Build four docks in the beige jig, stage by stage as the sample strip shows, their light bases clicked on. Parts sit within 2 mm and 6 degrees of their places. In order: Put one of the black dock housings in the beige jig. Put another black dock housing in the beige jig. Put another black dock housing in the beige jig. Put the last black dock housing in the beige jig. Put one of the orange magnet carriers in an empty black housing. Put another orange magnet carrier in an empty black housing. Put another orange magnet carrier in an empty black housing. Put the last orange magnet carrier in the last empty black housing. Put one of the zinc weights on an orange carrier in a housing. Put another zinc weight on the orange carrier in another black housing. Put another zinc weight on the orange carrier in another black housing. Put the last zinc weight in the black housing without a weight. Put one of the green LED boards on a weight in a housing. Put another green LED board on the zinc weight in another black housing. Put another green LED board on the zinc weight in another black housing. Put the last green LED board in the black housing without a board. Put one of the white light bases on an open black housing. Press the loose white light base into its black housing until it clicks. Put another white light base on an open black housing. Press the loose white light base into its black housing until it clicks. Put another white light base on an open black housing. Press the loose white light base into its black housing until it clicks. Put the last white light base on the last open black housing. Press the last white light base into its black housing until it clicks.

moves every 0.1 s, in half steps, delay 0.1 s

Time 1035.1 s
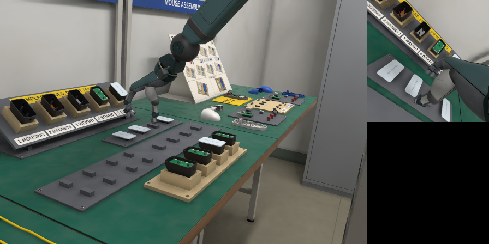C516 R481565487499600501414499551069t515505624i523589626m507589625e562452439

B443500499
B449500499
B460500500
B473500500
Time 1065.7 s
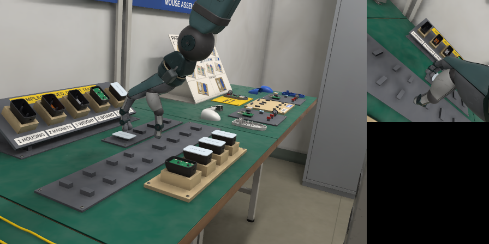C516 R482560440500600500413500549070t515504625i524589625m506589626e550434405

R426518542
R439514534502500504500
R457508525
R473504516
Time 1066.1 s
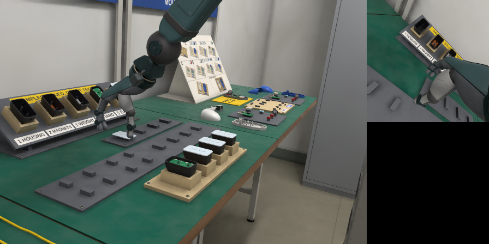C516 R466564449499600500413499549070t515504625i524589625m506589626e545448408

hold
hold
R500500500
hold
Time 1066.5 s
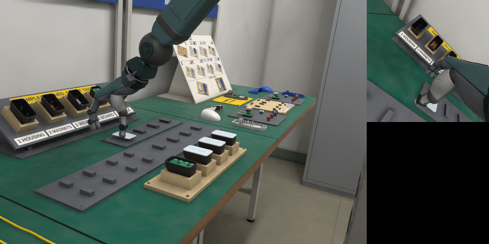C516 R462565451498600501413498549070t515504625i524589625m506589626e545451408

B499500500
B490500500
B476500500
B464500500
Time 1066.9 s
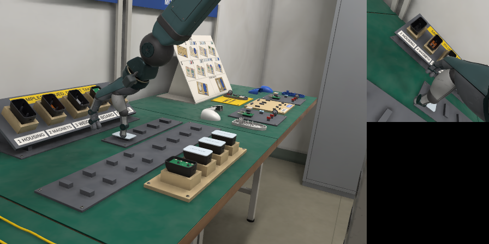C516 R463565452499600501413498549070t515504625i524589625m506589626e545451409

B462500500
B472500500
hold
hold
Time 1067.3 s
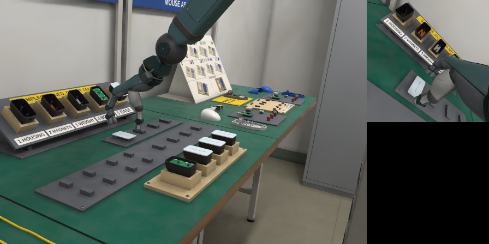C516 R470565465498600501413498549070t515504625i524589625m506589626e552451422

hold
hold
hold
hold
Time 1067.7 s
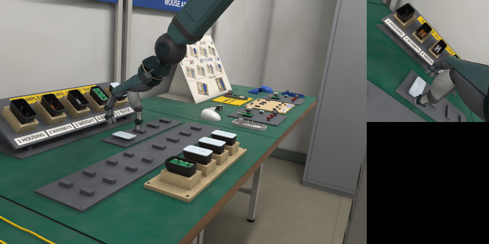C516 R470565465498600501413498549070t515504625i524589625m506589626e552451422

hold
hold
R500510500
R499520497
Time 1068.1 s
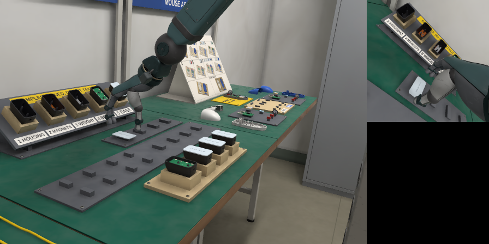C516 R470565465498600501413498549070t515504625i524589625m506589626e552451422

R499526497
R501528498
R503522499
R501514498
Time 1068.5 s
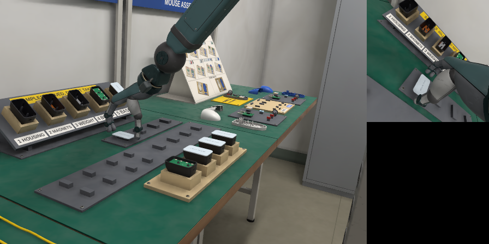C516 R470570464498600501413498549070t515504625i524589625m506589626e551455422

R500506500
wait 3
R500498500
Rt500504500i500494500m500495500
R500498500
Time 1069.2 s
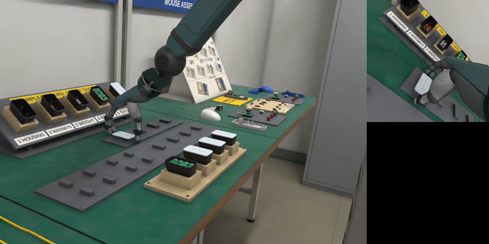C516 R470572464498600501413498549070t515504625i524589625m506589626e551456423

Rt500504500i500494500m500495500
Rt499504500i500495500m500495500
Ri500495500m500495500
Rt500503500i500495500m500495500
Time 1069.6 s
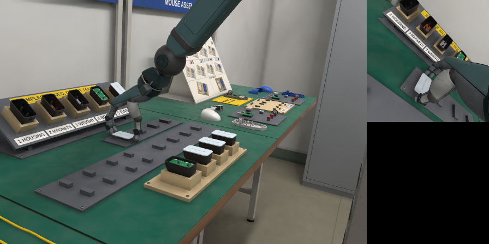C516 R470571464498600501413498549059t515508625i524582625m506584626e551456423

Rt500499500i500495500m500495500
Ri499500500m500499500
Rt500505500i500499500m500499499
Rt501509500i500499500m500499499
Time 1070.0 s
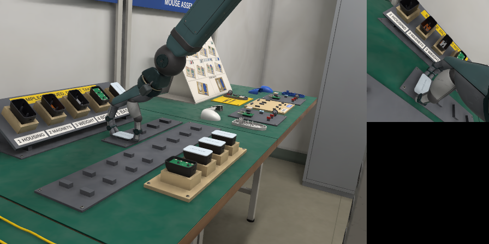C516 R470571464498600501413498549056t515508625i524579625m506579626e551456423

Ri500498500
R500496500i500496500m500497500
R500490500m500496500
R501482498t500506499
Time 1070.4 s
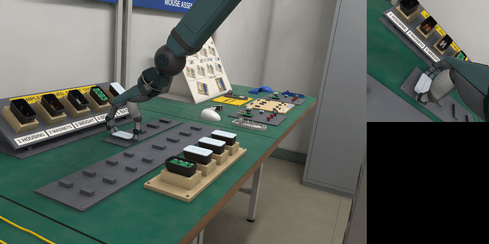C516 R470571464498600501413498549054t515510625i524580625m506580625e551456422

R508476496
R520462487
R538452479
R558452467
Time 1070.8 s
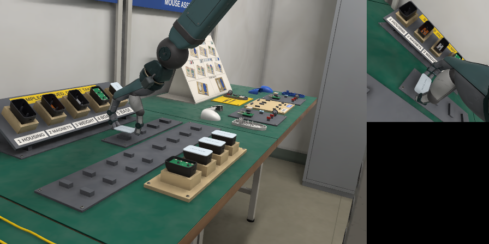C516 R472566463498600501413498549054t515510624i524579626m506579626e553450422

R576460457
R588472450
R592482448
R593488447
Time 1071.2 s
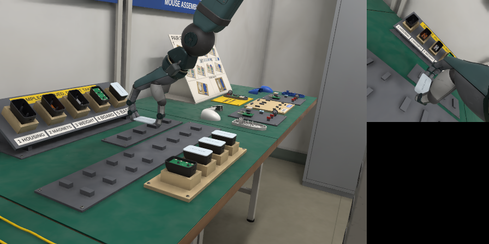C516 R487557454498600501413497549054t515510624i524579626m506579626e559433418

R593492447
R593498447
R589502449
R580502455
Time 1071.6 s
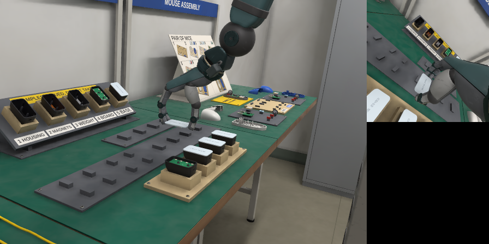C516 R507555443498600501413497549054t515510624i524579626m506579626e565422415

R569504462
R548504472
R528502483
R513502492
